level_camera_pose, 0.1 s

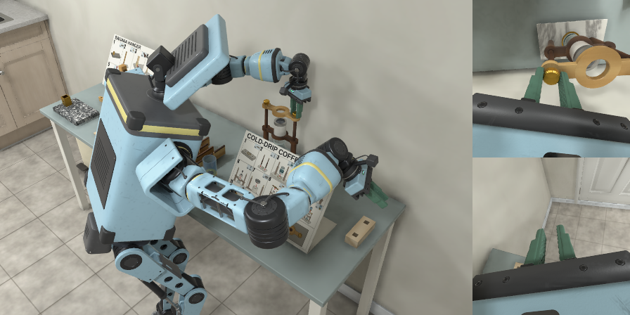R 393 856 893, 73 64 -25, -33 0 -95, 19. L 214 917 1465, 0 100 0, -51 0 86, 25. Base. Camera 1207, -2 61 79, 100 3 0
R598714473573564475467500405019 L554729616500600500449500586025 B500500500

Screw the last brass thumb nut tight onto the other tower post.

L553729616499600500458499591015
